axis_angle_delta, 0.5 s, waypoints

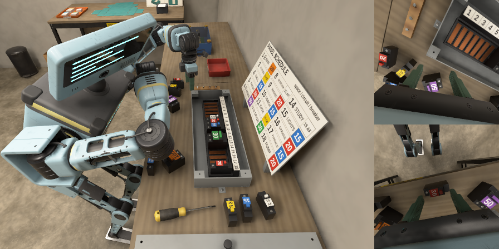R 305 95 956, 0 2 -100, -16 99 2, 65. L 439 300 988, 0 0 -100, 39 -92 0, 65. Base. Camera 564 -608 1565, -11 72 -68, 99 13 -2

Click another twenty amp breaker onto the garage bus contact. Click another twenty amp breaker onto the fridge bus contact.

right position: 0.1 0.0 -0.1; rotation: -0.76 0.18 -0.63 0.1
left position: -7.8 11.7 -0.7; rotation: 0.00 0.01 1.00 62.5
base: 0.0 0.0 0.0
